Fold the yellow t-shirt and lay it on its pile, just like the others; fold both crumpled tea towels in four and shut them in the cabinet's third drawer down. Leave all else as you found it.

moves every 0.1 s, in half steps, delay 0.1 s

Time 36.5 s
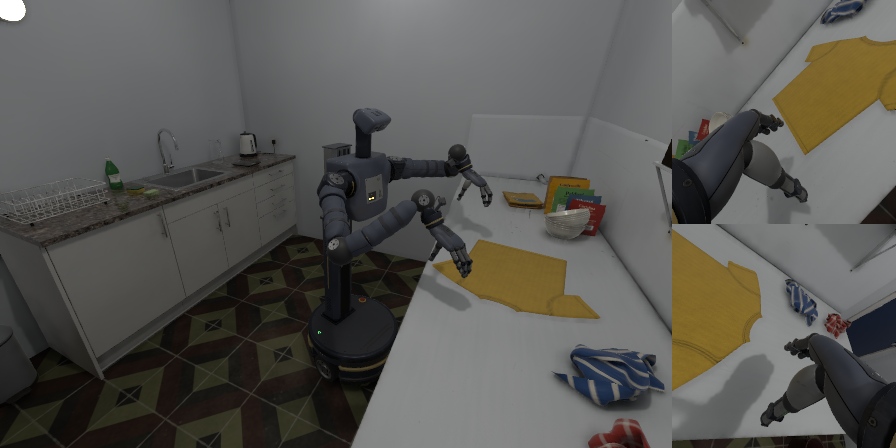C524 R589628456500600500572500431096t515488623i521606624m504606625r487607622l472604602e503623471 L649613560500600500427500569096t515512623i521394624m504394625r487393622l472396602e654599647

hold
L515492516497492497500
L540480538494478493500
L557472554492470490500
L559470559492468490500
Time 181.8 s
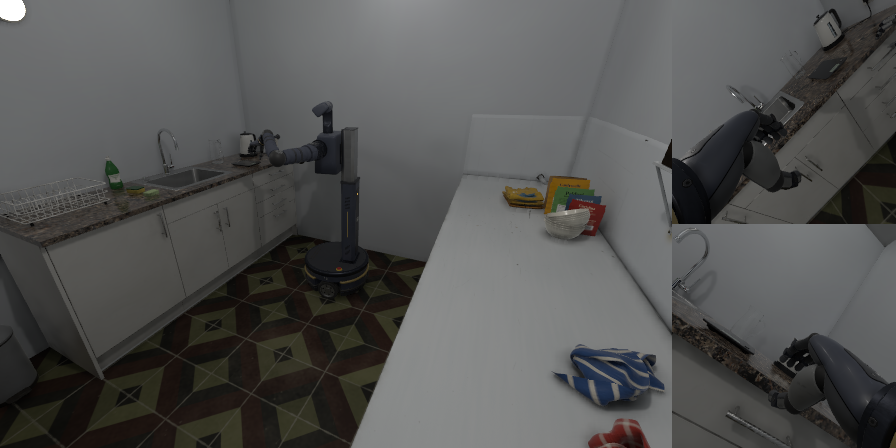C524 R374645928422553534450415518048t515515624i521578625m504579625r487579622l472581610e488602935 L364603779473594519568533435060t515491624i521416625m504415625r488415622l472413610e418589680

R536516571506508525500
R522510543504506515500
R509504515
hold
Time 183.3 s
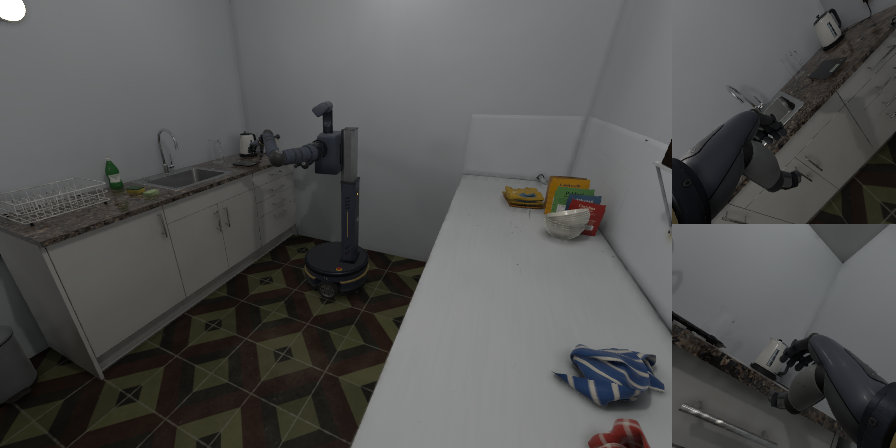C524 R381648943417538542466407517048t516516624i521579625m504579625r487579622l472581610e492606935 L364603779473594519568533435060t515491624i521416625m504415625r488415622l472413610e418589680

Rt549538487i503541491m500539500r499517500l497509498
Rt549558469i505555476m500560488r497541495l493522492
Rt522567456i505543475m500557477r496554482l491529487
Rt493555460i503523482m501535478r497541481l491529481
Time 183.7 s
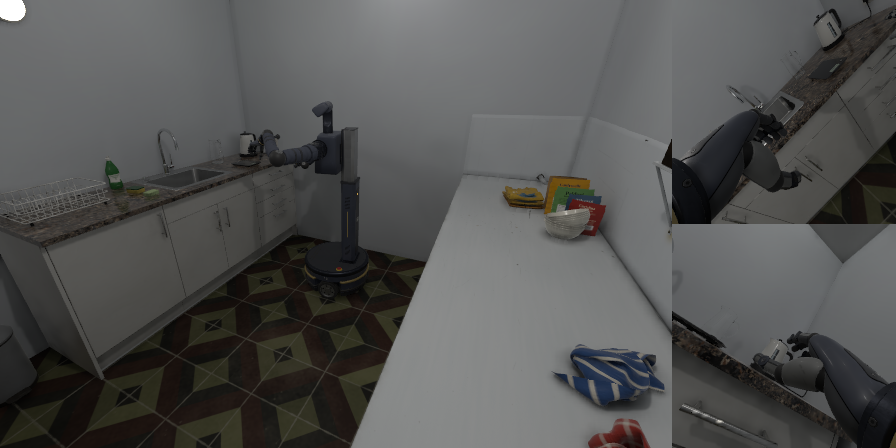C524 R381648943417538542466407517049t573571598i526634606m504637617r485619617l466601603e492606935 L364603779473594519568533435060t515491624i521416625m504415625r488415622l472413610e418589680

Rt485532477i501509491r498521485l494520484
Rt492511492i500501499
Rt498502499i499484510m500491507r500498501l499503497
Rt502497502i497459514m500467516r502480511l502492506
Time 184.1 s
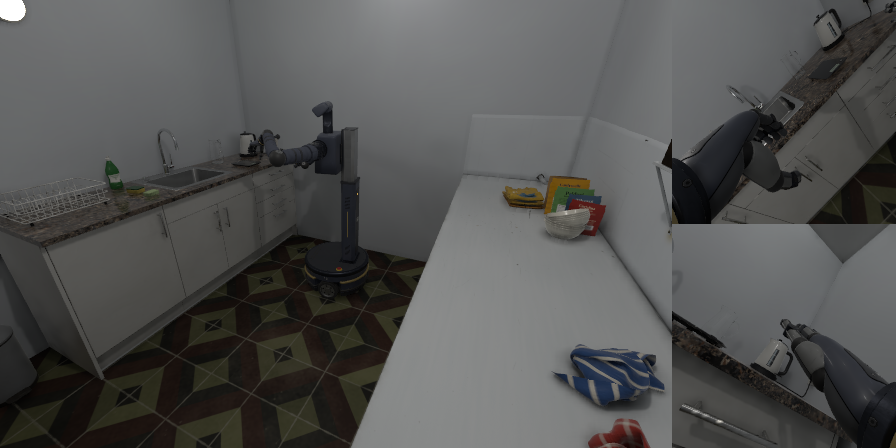C524 R381648943417538542466407517029t560602575i527641599m505651604r483639603l460621587e492606935 L364603779473594519568533435060t515491624i521416625m504415625r488415622l472413610e418589680

Rt504495503i497450506m500448510r503457511l505472512
Rt503496503i498459496m500450500r503449501l506458507
Rt504497501i499479494m500468494r502461492l505460497
Ri500491497l503477494
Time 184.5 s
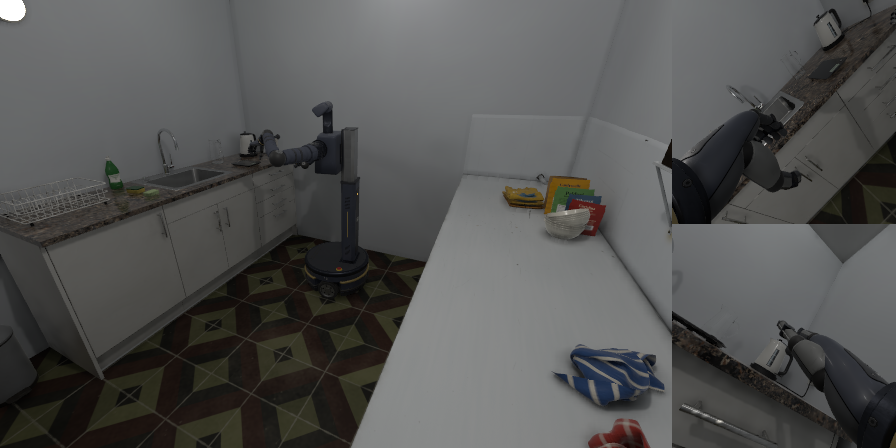C524 R381648943417538542466407517000t563597578i523586608m505594615r486590612l466585598e492606935 L364603779473594519568533435060t515491624i521416625m504415625r488415622l472413610e418589680

Rt501498501i500496498m500493497
Rt500499502r500498499l501497498
R500502500m500498498l501498498 L500502500
R500506500 L500506500
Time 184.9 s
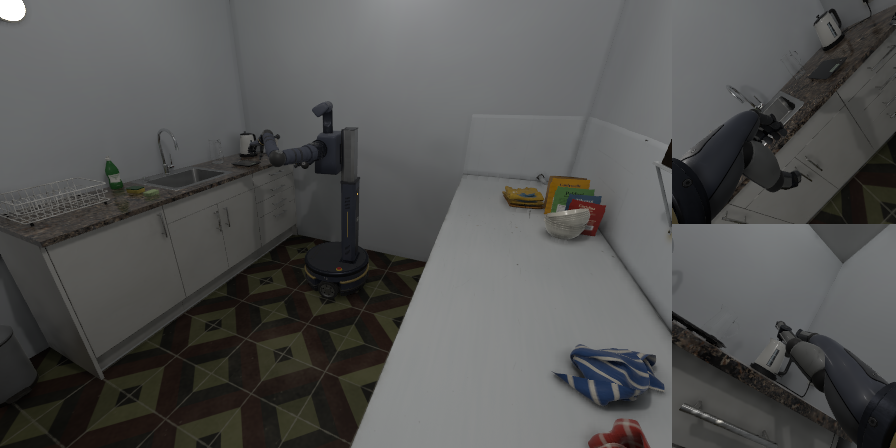C524 R381648943417538542466407517000t565596580i523580605m505584611r487578606l468569591e491606935 L364603779473594519568533435060t515491624i521416625m504415625r488415622l472413610e418589680

R500512500e497510501 L500512500e500514500
R500518500e500520500 L500518500e499524502
R500524500e502528501 L500526500e499530502
R500532500e500532500 L500530500e500532500
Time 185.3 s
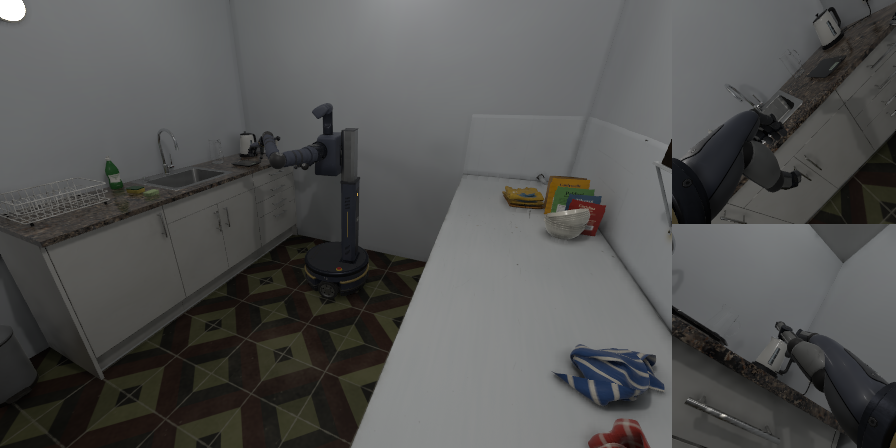C524 R381652943417538542466407517000t564596580i523580605m505584611r487578606l468569591e491610935 L364607779473594519568533435060t515491624i521416625m504415625r488415622l472413610e417593680

R500538500e500538500 L500536500e500538500
R500542500e500542500 L500542500e500542500
R500550500e498548499 L500550500e501546498
R500554500e496548498 L500554500e503546497
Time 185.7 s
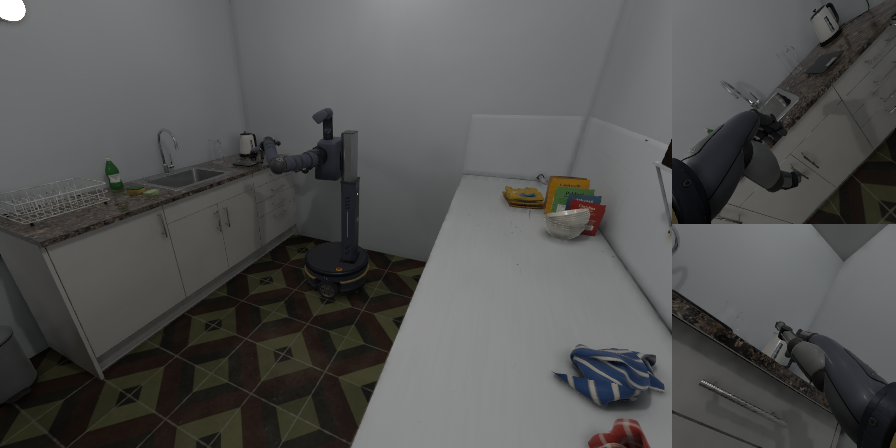C524 R381662943417538542466407517000t564596580i523580605m505584611r487578606l468569591e491619935 L364617779473594519568533435060t515491624i521416625m504415625r488415622l472413610e418602680

R500550500e496546498 L500550500e503544499
R501542498e498542499 L500542500e500542500
R500536500e500538500 L500536500e500538500
R500536500e500538500 L500536500e500538500
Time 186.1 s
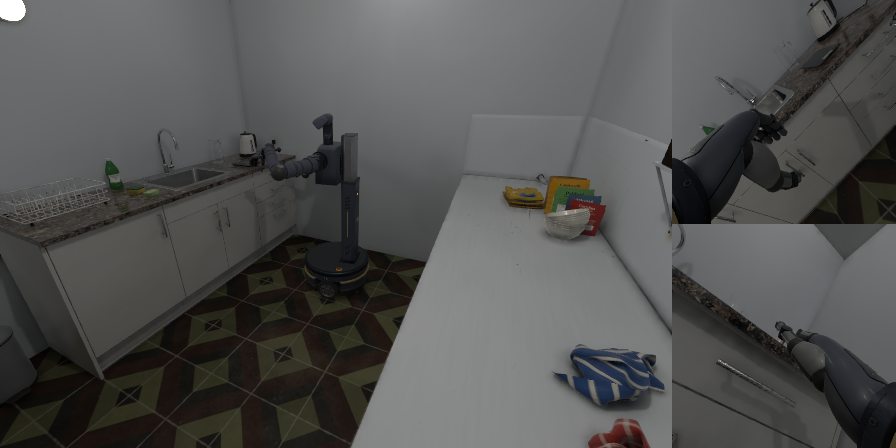C524 R381671943417538542466407517000t564596580i523580605m505584611r487578606l468569591e491628935 L364627779473594519568533435060t515491624i521416625m504415625r488415622l472413610e418611680

R500540500e500540500 L500540500e500540500
R500538500e500540500 L500540500e500540500
R500540500e500540500 L502540501e500540500
R500540500e500540500 L501538498e500540500
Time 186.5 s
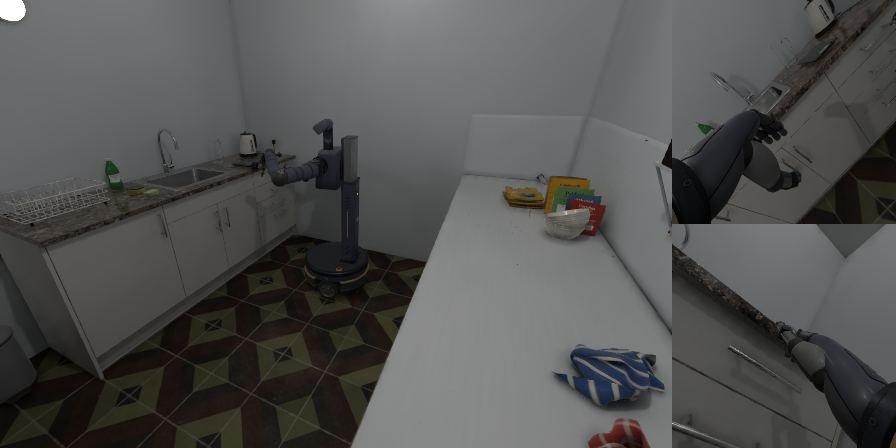C524 R381679943417538542466407517000t564596580i523580605m505584611r487578606l468569591e491635935 L364634779473594519568533435060t515491624i521416625m504415625r488415622l472413610e418617680

R500540500e500540500 L501538498e500540500
R500536500e500538500 L500538500e500538500
R500538500e500538500 L500538500e500538500
R500538500e500538500 L500538500e500538500
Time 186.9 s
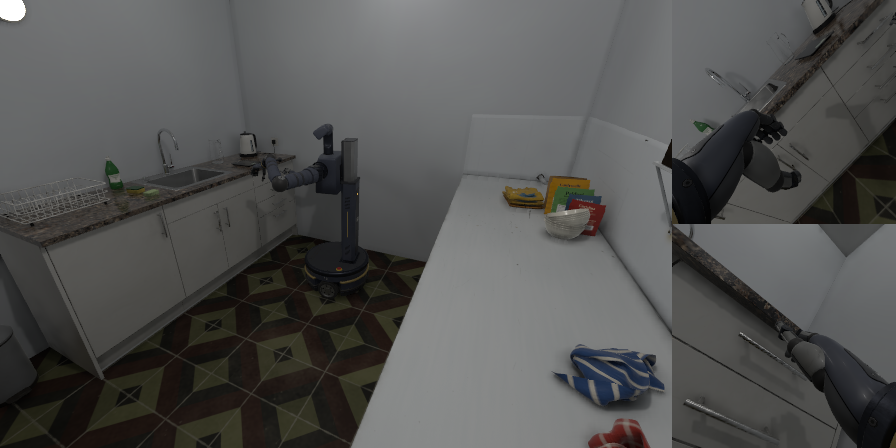C524 R381688943417538542466407517000t564596580i523580605m505584611r487578606l468569591e491646935 L364644779473594519568533435060t515491624i521416625m504415625r488415622l472413610e418628680

R501540498e500538500 L500540500e500538500
R501536498e500536500 L500536500e500538500
R500536500e500536500 L500536500e500536500
R500534500e500536500 L500534500e500534500
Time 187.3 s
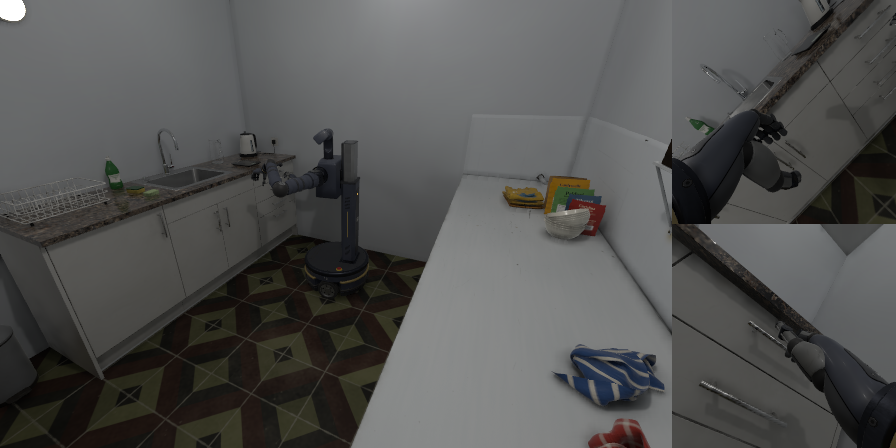C524 R381697943417538542466407517000t564596580i523580605m505584611r487578606l468569591e491654935 L364652779473594519568533435060t515491624i521416625m504415625r488415622l472413610e418636680

R500536500e500536500 L500536500e500536500
R500538500e500538500 L500538500e500538500
R500536500e502538501 L500536500e500538500
R500540500e502540501 L502538501e500542500
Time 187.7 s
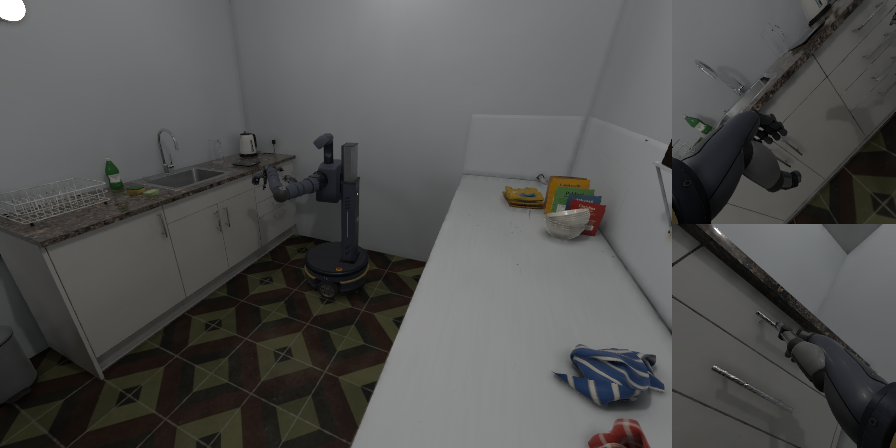C524 R381704943417538542466407517000t564596580i523580605m505584611r487578606l468569591e491660935 L364659779473594519568533435060t515491624i521416625m504415625r488415622l472413610e418642680

R502544501e500544500 L502544501e500544500
R500542500e500542500 L500544500e500544500
R500540500e500542500 L498542499e500542500
R500542500e500542500 L500544500e500542500
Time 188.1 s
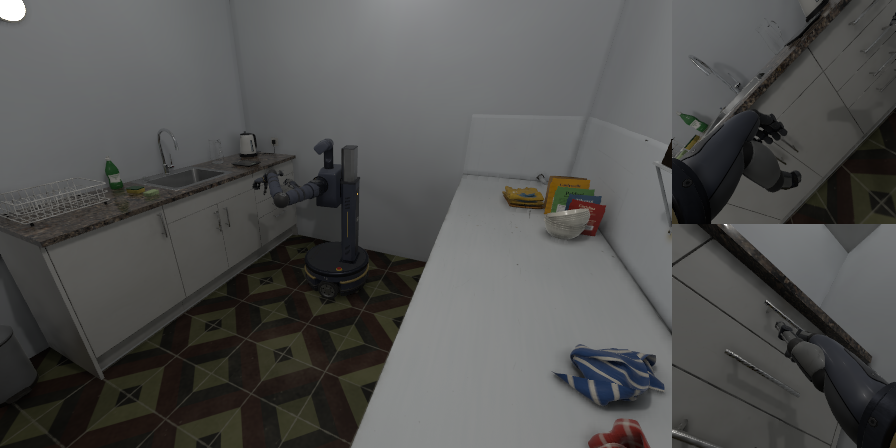C524 R381714943417538542466407517000t564596580i523580605m505584611r487578606l468569591e491671935 L364669779473594519568533435060t515491624i521416625m504415625r488415622l472413610e418654680

R500540500e500542500 L500540500e500542500
R500540500e500542500 L500540500e500542500
R500540500e500542500 L500540500e500542500
R500544500e500544500 L500544500e500544500
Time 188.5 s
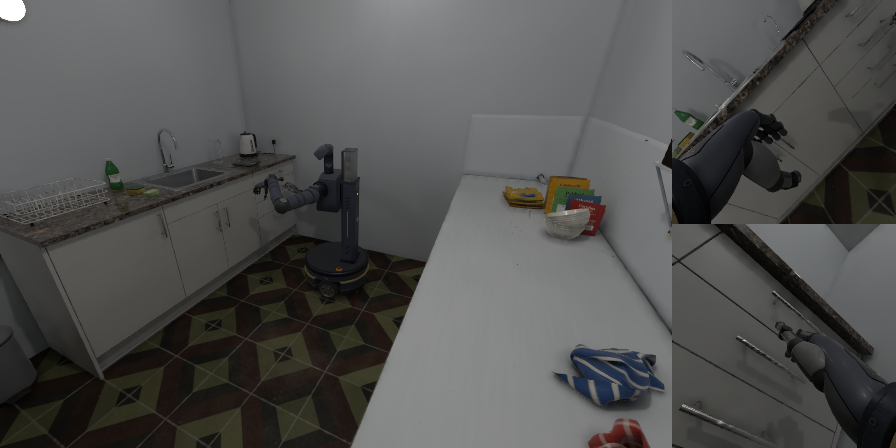C524 R381723943417538542466407517000t564596580i523580605m505584611r487578606l468569591e491680935 L364678779473594519568533435060t515491624i521416625m504415625r488415622l472413610e418663680

R500546500e500544500 L500544500e500544500
R500544500e500544500 L500544500e500544500
R500544500e500544500 L500544500e500544500
R500544500e500544500 L500544500e500544500
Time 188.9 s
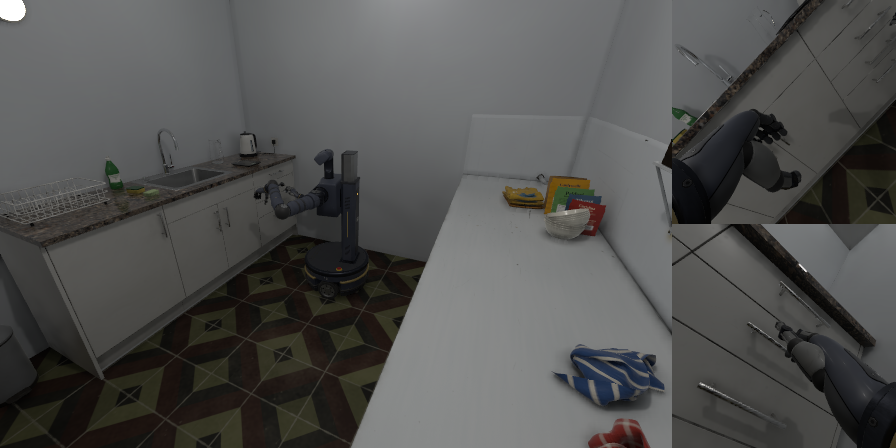C524 R381733943417538542466407517000t564596580i523580605m505584611r487578606l468569591e491690935 L364688779473594519568533435060t515491624i521416625m504415625r488415622l472413610e418672680

R500542500e500544500 L500542500e500544500
R500542500e500544500 L500542500e500544500
R500540500e502542501 L501542498e500544500
R500536500e504540502 L500536500e499542502
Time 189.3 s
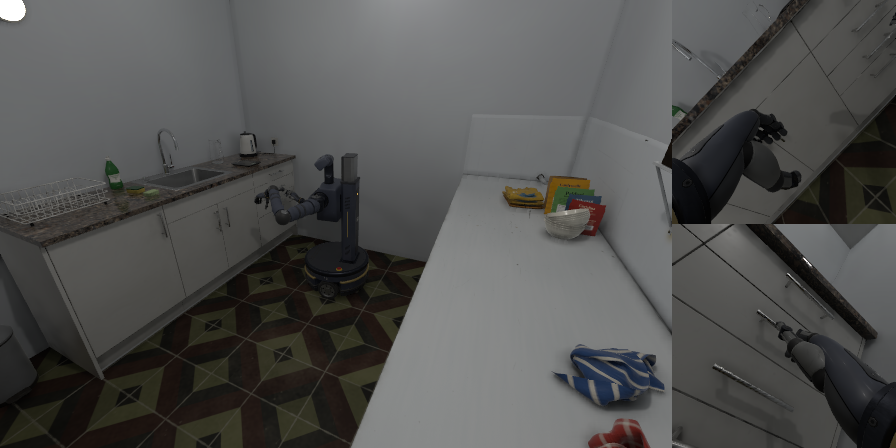C524 R381742943417538542466407517000t564596580i523580605m505584611r487578606l468569591e491699935 L364697779473594519568533435060t515491624i521416625m504415625r488415622l472413610e418682680

R500530500e504536502 L500530500e497538501
R500524500e502528501 L502524501e497528501
R502518501e502518501 L502518501e498516499
R502510501e500510500 L500510500e498510499
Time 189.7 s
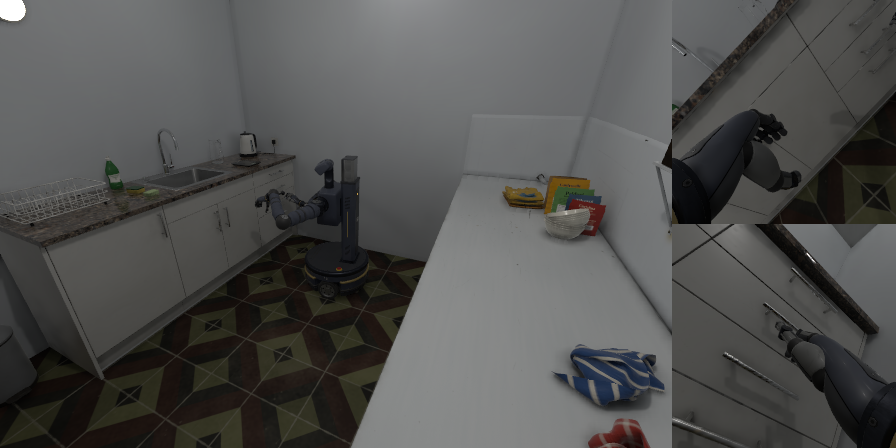C524 R381747943417538541466407517000t564596580i523580605m505584611r487578606l468569591e491705935 L364702779473594519568533435060t515491624i521416625m504415625r488415622l472413610e417688680

hold
hold
hold
Ri499494504r501494504l498494503
hold
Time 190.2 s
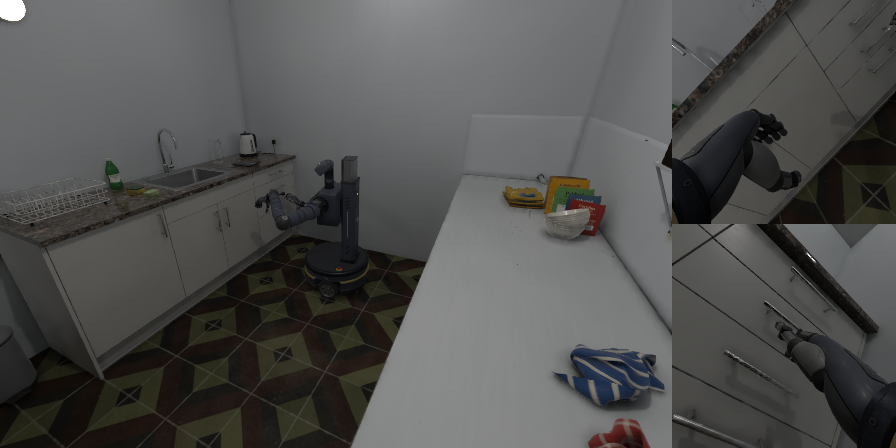C524 R381748943417538542466407517000t564596580i523580605m505584611r487578606l468569591e491706935 L364703779473594519568533435060t515491624i521416625m504415625r488415622l472413610e417689680

Ri499494503r501494504l499490496
Ri499493503r500493503l501490496
Ri499493503r500493503l502491495
Ri499493503r500494503l503492494
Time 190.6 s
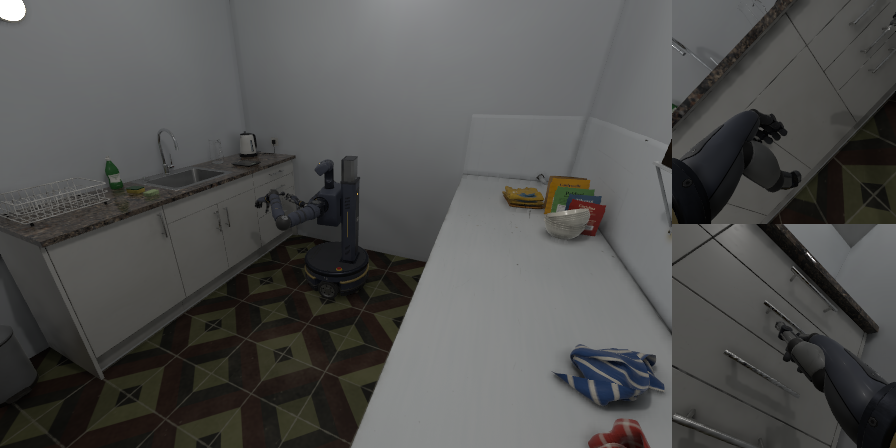C524 R381748943417538542466407517000t564596580i522573609m505584611r488571611l467558589e491706935 L364703779473594519568533435060t515491624i521416625m504415625r488415622l472413610e417689680

Ri500493502r500499503l503493494
Ri500493502r500502503l503493494
Ri500493502r500503503l502494493
Rr500503503l502495493
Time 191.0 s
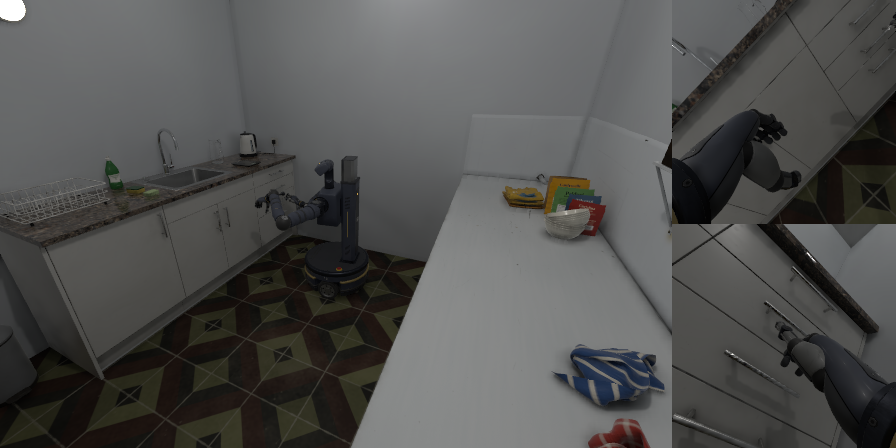C524 R381748943417538542466407517000t564596580i521563614m505584611r488568615l471548582e491706935 L364703779473594519568533435060t515491624i521416625m504415625r488415622l472413610e417689680

Ri500498502r500503503l501495493
Ri500501503r500504503l502496493
R497502501i500502503r500504503l502497493
R481506509i500503503r500504503l502497492
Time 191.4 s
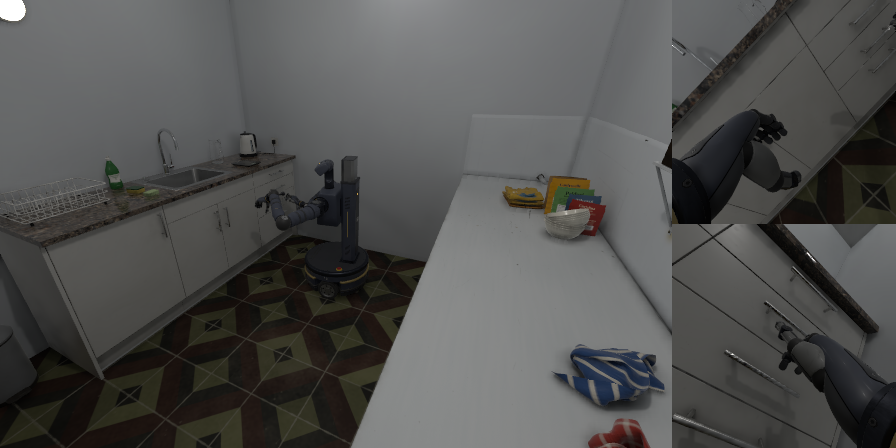C524 R381748943417538542466407517000t564596580i521561617m505584611r487572619l473542573e491706935 L364703779473594519568533435060t515491624i521416625m504415625r488415622l472413610e417689680

R463512519i500503503l501498493
R455516526i500503503l501498493
R455516526i500504503l501499493
R455514526i500504503l501499493
